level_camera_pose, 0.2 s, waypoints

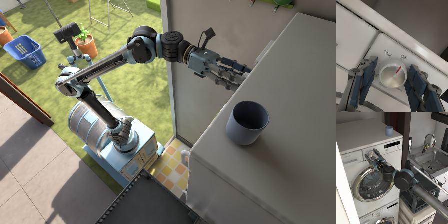R 182 414 373, 77 0 -63, -59 -35 -73, 60. Camera 1168, -6 84 54, 100 7 0
R545603343577500437441465427060

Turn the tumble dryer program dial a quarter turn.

R545603343577500437440465427039
